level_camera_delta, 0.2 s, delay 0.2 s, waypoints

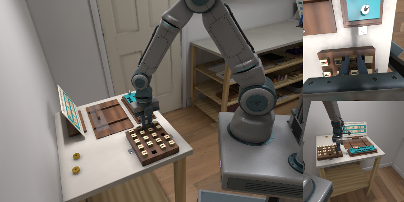R -67 572 762, 0 100 0, 91 0 41, 18. Base. Camera 615, -4 51 86, 100 8 0

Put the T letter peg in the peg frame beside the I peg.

R500470500500500499482 B500500500
